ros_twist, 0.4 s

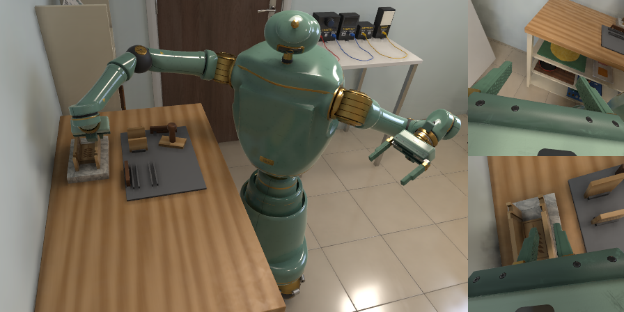R 518 -493 966, -43 -43 -79, -71 71 0, 26. L 254 410 1062, 76 -44 -48, -51 -86 -2, 110. Base. Camera 1212 402 1728, -70 -36 -62, -50 86 6

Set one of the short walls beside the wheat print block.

right_twist: {linear: {x: 0.000, y: -0.001, z: 0.085}, angular: {x: 0.00, y: 0.00, z: 0.00}}
right_gripper: {position: 0.026}
left_twist: {linear: {x: 0.000, y: 0.000, z: 0.000}, angular: {x: 0.00, y: 0.00, z: 0.00}}
left_gripper: {position: 0.110}
cmd_vel: {linear: {x: 0.000, y: 0.000}, angular: {z: 0.000}}
